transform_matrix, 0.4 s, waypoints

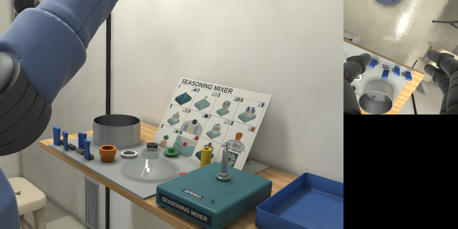R 556 218 276, -1 1 -100, -6 100 1, 105, tips 0 -68 177, 15 60 178, -15 60 178. Base. Camera -327 -744 523, 87 43 -25, 45 -89 5
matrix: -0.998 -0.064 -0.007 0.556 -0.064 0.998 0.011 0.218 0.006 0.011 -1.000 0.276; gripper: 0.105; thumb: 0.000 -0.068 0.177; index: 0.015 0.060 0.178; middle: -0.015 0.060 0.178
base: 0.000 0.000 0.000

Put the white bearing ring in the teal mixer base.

matrix: -0.994 -0.105 -0.005 0.638 -0.105 0.994 0.009 0.139 0.004 0.010 -1.000 0.229; gripper: 0.082; thumb: 0.000 -0.055 0.177; index: 0.015 0.047 0.178; middle: -0.015 0.047 0.178
